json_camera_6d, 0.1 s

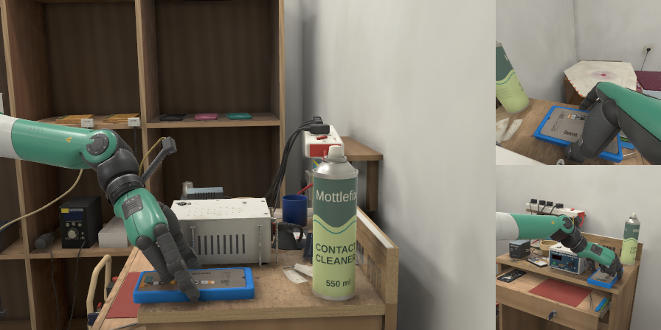R -89 176 828, 58 80 15, 4 16 -99, 55, tips 21 7 154, 22 111 156, 8 54 86. Camera 340, -2 -98 -18
{"arm": {"position": [-0.089, 0.176, 0.828], "rotation": [0.817, -0.573, -0.063, 0.036, 0.159, -0.987], "gripper": 0.055, "thumb": [0.021, 0.007, 0.154], "index": [0.022, 0.111, 0.156], "middle": [0.008, 0.054, 0.086]}}

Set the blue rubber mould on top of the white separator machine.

{"arm": {"position": [-0.089, 0.176, 0.827], "rotation": [0.817, -0.573, -0.063, 0.037, 0.161, -0.986], "gripper": 0.040, "thumb": [0.022, 0.036, 0.152], "index": [0.024, 0.083, 0.155], "middle": [0.008, 0.054, 0.083]}}
